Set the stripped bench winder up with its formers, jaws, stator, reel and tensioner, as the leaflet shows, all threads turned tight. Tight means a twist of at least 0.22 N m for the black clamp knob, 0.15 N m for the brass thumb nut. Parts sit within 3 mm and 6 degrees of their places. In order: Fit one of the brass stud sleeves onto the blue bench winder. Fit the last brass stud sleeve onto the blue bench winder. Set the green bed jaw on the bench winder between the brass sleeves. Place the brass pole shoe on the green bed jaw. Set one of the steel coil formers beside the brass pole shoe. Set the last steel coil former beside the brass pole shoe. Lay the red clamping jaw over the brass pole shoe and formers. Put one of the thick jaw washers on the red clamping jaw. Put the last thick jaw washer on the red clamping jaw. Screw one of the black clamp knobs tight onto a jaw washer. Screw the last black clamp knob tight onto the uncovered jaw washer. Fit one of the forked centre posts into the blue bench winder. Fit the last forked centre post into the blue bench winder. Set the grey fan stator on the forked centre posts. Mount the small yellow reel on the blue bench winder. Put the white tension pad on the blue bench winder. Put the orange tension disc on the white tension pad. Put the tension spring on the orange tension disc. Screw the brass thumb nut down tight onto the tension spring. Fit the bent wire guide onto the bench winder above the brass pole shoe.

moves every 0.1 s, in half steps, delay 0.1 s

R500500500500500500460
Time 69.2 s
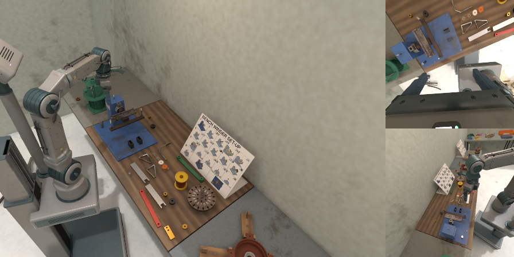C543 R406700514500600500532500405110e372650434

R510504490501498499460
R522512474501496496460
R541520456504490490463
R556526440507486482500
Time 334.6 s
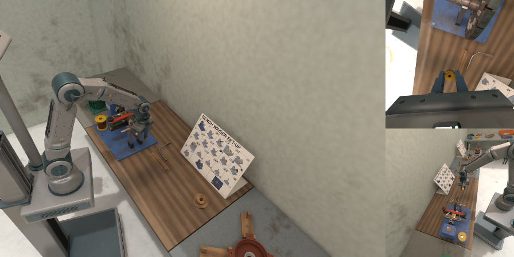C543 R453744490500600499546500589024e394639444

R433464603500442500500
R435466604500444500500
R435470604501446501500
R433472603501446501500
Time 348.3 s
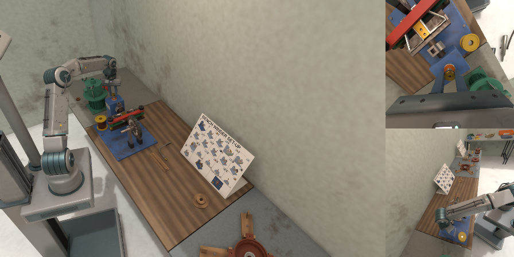C543 R394742576500600500400500509024e356665499

R500502497500542500500
hold
hold
R500502497499498499518
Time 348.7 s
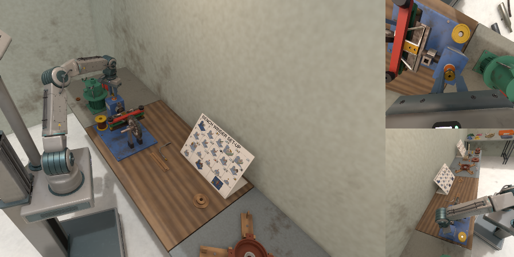C543 R394742576500600501407500537024e355666499

hold
hold
hold
R500498500501492501500
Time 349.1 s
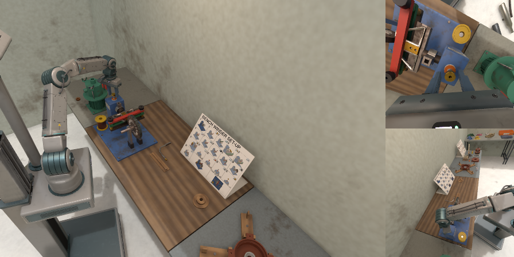C543 R394742576501600500407501537042e354666499

R500498500500456500500
R501498499500418500500
R503500500500398500500e520490494
R500500500500394500500
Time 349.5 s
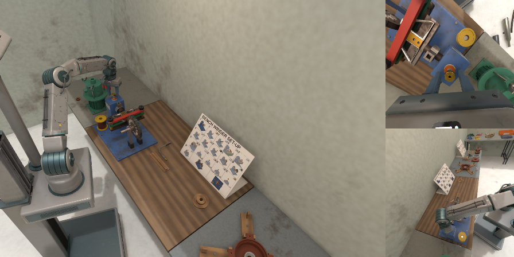C543 R394742576500600500400500507042e357665498

R499500501499392501500
R500498500499394501500
R501498499500394500500
R499498499501394501500
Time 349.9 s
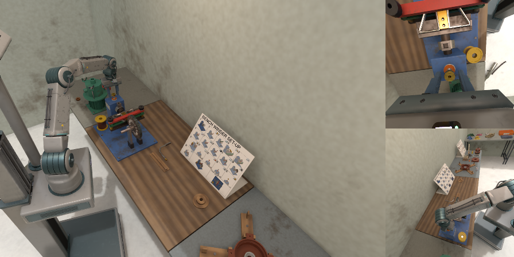C543 R394742576500600499424500434042e362663497

R500500500501394501500
R501500499500394500500
R500500500500394500500
R499498499500394500500e518496496
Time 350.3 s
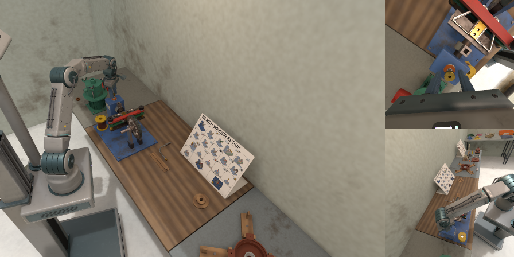C543 R394742576500600500493500400042e367661495

R500500500500394500500
R500500500500392500500
R500500500500392500500
R501500499500394500500
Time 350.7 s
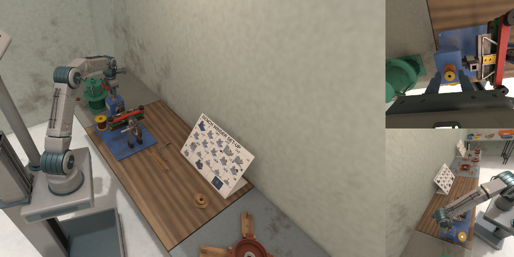C543 R394742576500600500566500425042e372660494

R500500500499394501500
R500498500499394501500
R500500500500394500500
R501500499500394500500e517498494
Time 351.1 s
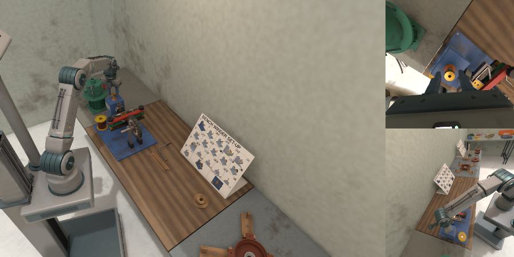C543 R394742576500600499600500493042e377660493

R500498497500394500500
R499500499501394501500
R500500500501394501500
R500500500500394500500
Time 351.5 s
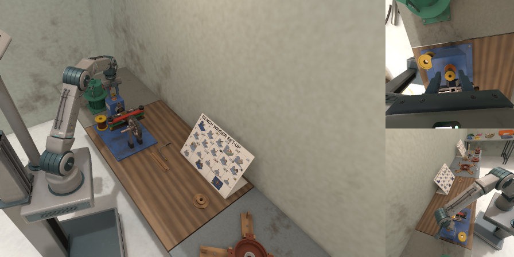C543 R394742576500600500576500565042e382660492

R500500500500392500500
R500500500500392500500
R501500499500394500500
R500500500500394500500
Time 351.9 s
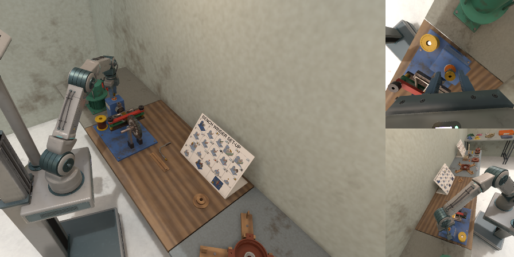C543 R394742576500600500497500600042e389661491

R500500500500394500500e517504497
R500498500500394500500
R499500499500394500500
R501500499501402501479
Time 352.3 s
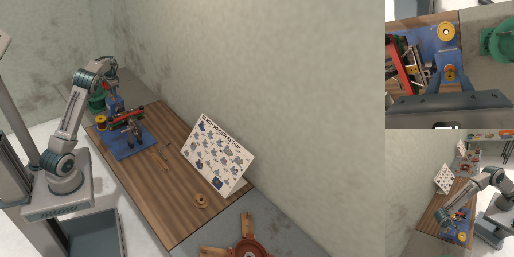C543 R394742576501600500434501575042e392662491

R501500499501438501500
R500500500500476500500
hold
R500500500500508500500
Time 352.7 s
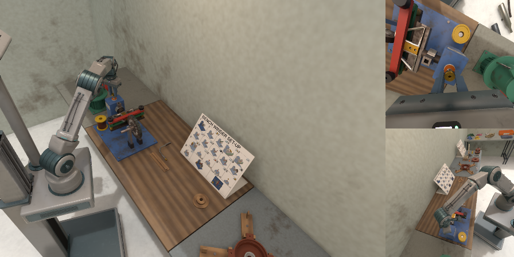C543 R394742576500600500407500537024e395663491

R500500500500544500500
R500500500500584500500
R500500500500602500500
R501500499500606500500
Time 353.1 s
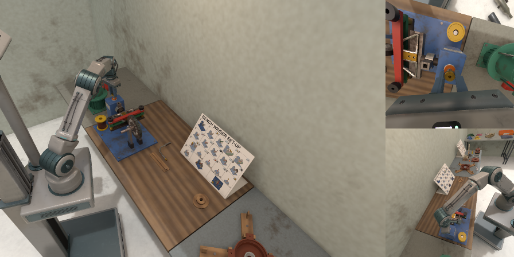C543 R394742576500600500423500563024e393662491

R501500499500606500500
R501500499499608499500
R501500499499608499500
R501500499499606499500
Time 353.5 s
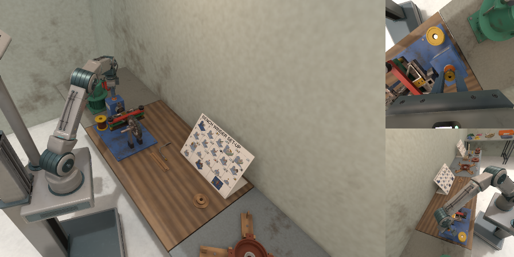C543 R394742576500600500500500600024e387661492

R501500499500606500500
R501500499500606500500
R501500499500606500500e469498506
R500500497499606499500
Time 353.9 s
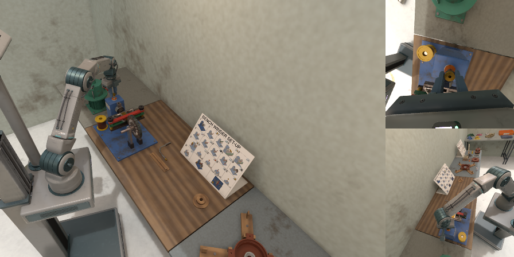C543 R394742576500600500563500577024e384660492

R500500497499606499500
R500500497500606500500
R500500497500608500500
R500500497499608501500
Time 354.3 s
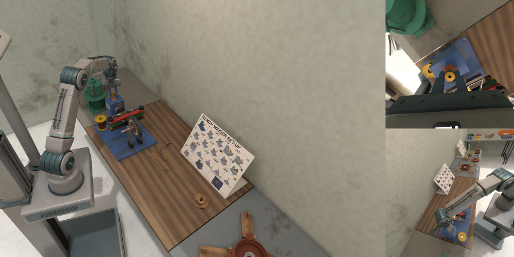C543 R394742576500600500599500510024e378660493

R500500497499606501500
R500500497500606500500
R500500497499606499500
R500500497499606499500
